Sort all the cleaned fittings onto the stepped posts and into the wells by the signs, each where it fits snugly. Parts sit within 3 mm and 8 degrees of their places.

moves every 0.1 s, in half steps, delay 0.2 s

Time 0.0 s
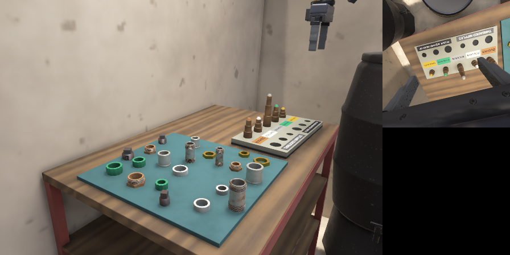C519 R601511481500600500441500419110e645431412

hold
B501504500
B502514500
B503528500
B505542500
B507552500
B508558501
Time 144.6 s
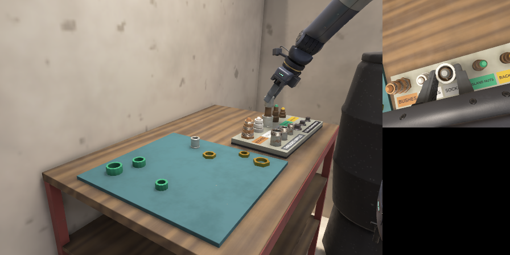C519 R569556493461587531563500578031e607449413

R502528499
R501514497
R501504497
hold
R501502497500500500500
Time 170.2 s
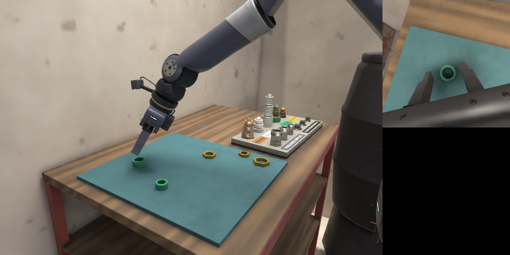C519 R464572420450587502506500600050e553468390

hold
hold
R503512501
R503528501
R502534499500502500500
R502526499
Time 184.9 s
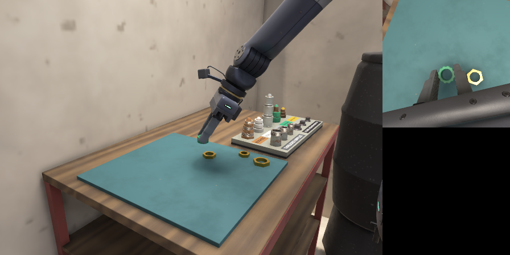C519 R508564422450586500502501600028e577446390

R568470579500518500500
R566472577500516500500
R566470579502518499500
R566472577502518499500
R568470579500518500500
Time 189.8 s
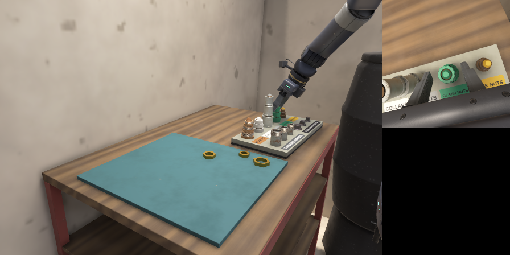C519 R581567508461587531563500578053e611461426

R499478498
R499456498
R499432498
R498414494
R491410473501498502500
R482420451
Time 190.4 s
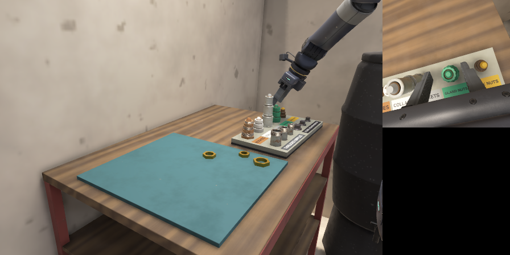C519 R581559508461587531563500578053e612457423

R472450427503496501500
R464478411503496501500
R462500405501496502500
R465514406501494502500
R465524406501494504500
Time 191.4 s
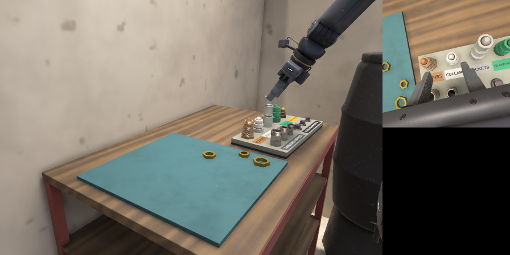C519 R564549467456585531557500582053e608437395

R465538413501494504500
R465538413501494502500
R469534420501496502500
R474532428501496502500
R476534434501496502500
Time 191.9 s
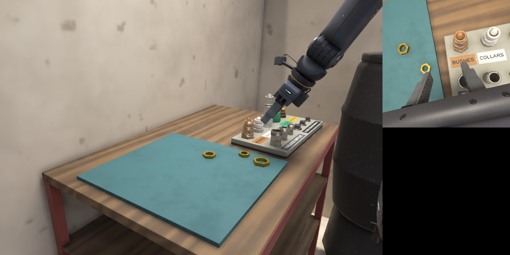C519 R554559443453583530553500585053e602436390

R477538442499496503500
R477542444
R486540463501498502500
R496536480
R500522494
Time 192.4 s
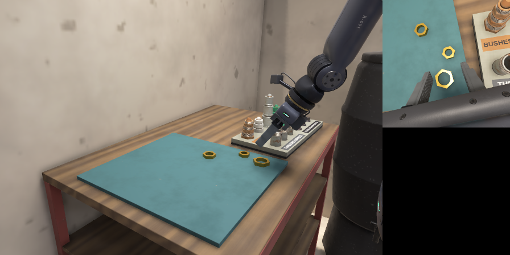C519 R547571424451582528550501586053e589441392

R499508498
hold
hold
R502498499
hold
hold
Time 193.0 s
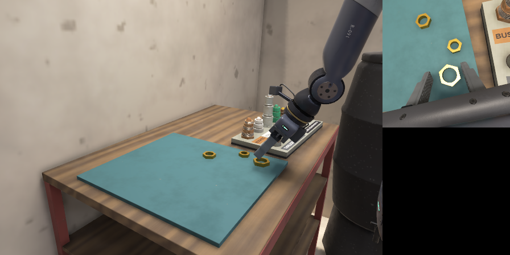C519 R546575423450582528550500587053e586444394

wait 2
R503514501
R503528501
R501530502
R500524500
R502514499
R502504499
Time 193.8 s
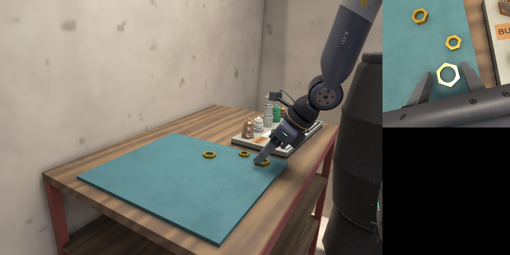C519 R547579423450582528550500587053e583447398

hold
hold
R500498500500502500460
R500498500500502500460
R502500499500500500460
R502500499501500502460
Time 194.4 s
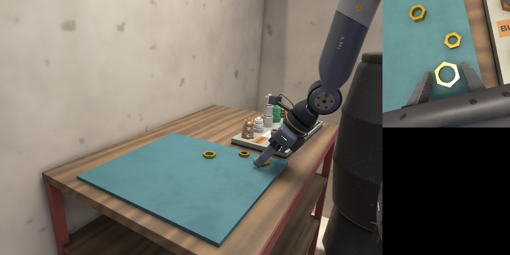C519 R547581423451582529551500586050e581449400

hold
hold
R502490499
R503470501
R503448509
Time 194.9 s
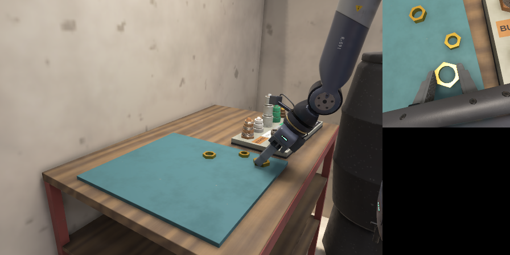C519 R547581423450582529551501586038e581449400

R511432522
R517430532
R521438544500502500500
R524448553
R528454558500502500500
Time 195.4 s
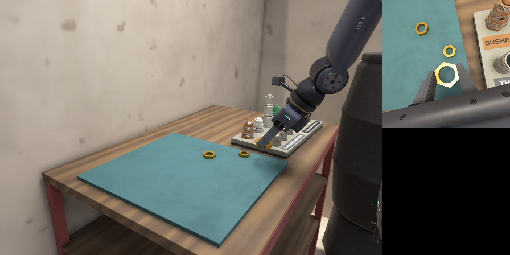C519 R549567427450582529551501586038e594439390

R531456570500504500500
R538458582
R541462587499504498500
R545466592501506497500
R544472595
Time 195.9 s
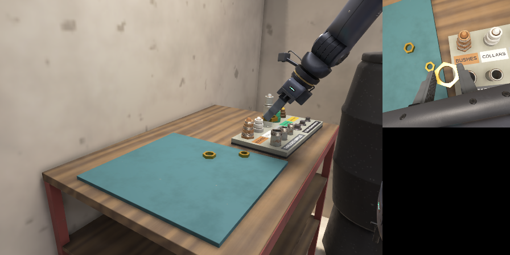C519 R557555445451582530553501585038e605435388

R543474593500504500500
R544476595500506500500
R543480593
R545484597500504500500
R545486599500506500500
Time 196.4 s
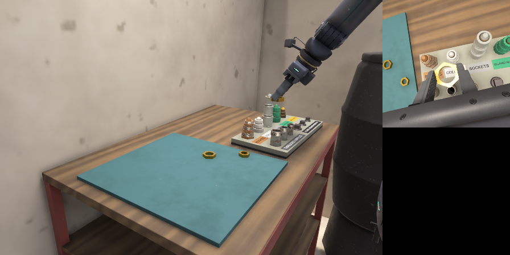C519 R569547470453582532557501582038e611437395

R544490595
R545496597502504499500
R545504599502506499500
R544514595
R541530587500504500500
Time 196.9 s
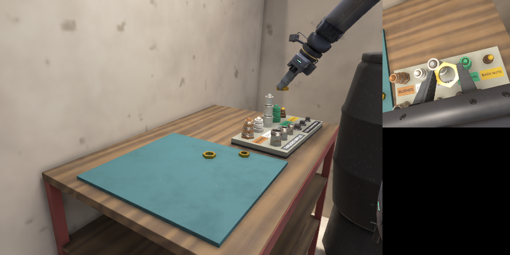C519 R581544497454582533560501580038e615445410

R539546580500504500500
R527564556502504499500
R516574535
R508566516
R503544503
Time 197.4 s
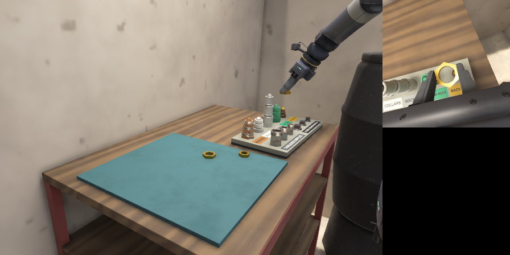C519 R592554520456583535563501578038e619461427

R501522497
hold
hold
hold
hold
R499498496
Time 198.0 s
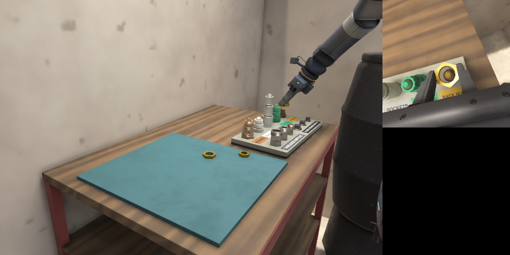C519 R593565522456583536563500578038e619468432

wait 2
R499498498
R498500501
R498506501
R499522498
R501538497
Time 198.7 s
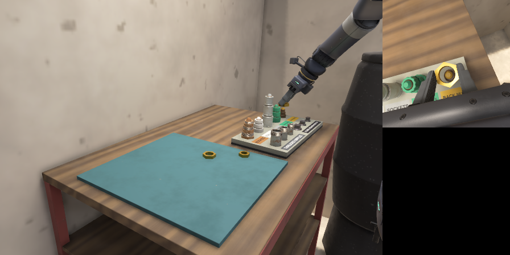C519 R592565522456583536563500578038e619468432

R501542497
R501536497
R499530498
R499524498
R501512497
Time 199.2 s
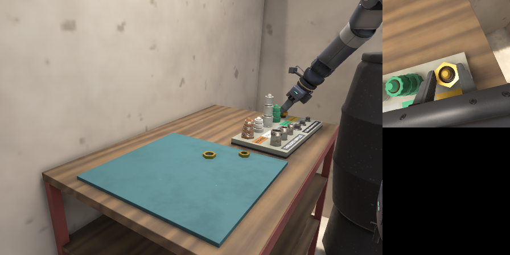C519 R592575522456583535563500578038e619473436

R501502497
hold
hold
R499502498500500500511
hold
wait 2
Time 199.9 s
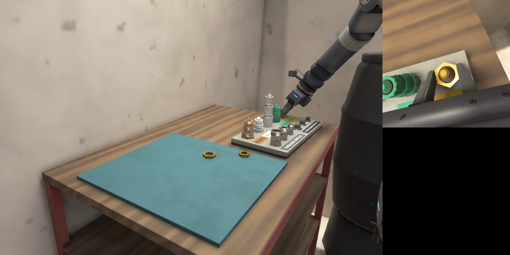C519 R592577522456582536563500578039e619475437

R501486497
R501466497
R499440496
R493416492
R484402482500496500500
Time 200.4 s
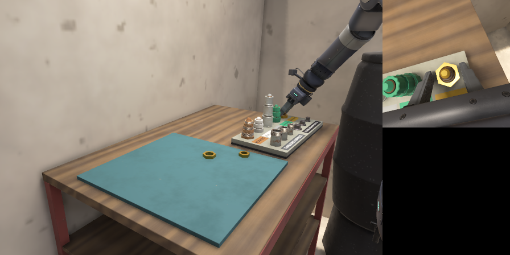C519 R592575522456582536563500578049e619473436

R474404471500494500500
R460412456499492498500
R447430442497488499500
R437448430497486499500
R430468422499484498500
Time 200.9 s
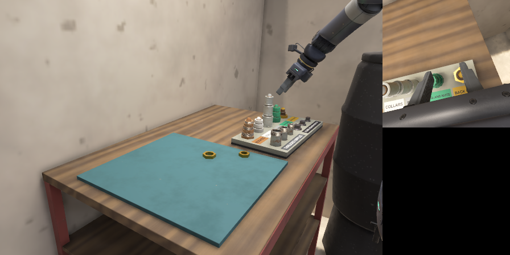C519 R587551516455583534560500580049e617458424

R429486418499484498500
R427498419497484499500
R427508419497482499500
R427514419497482499500
R429520418500484500500
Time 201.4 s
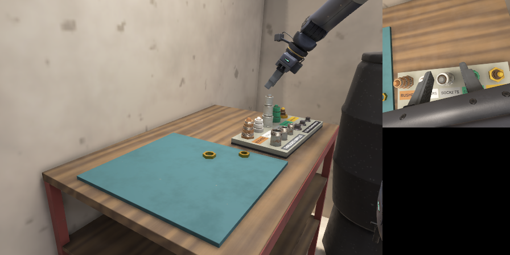C519 R568544496452584526548500588049e609447412

R429526418500484500500
R429528420499484498500
R430526422497484499500
R429528420497484499500
R433528423499484498500
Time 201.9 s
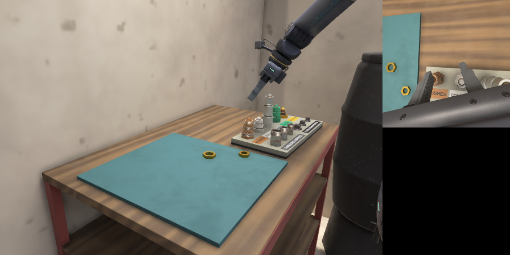C519 R548550474450585518534500594049e601444405

R432530421499484498500
R432530421499484498500
R432532421499484498500
R433534425500486500500
R436542428498486501500
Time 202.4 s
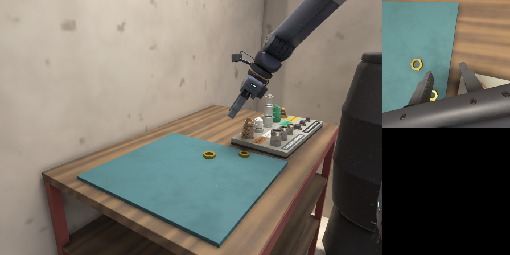C519 R528558452450586510519500598049e590445400

R445550436499486498500
R459552452499490498500
R479544475
R492530490
R499512498501498502500
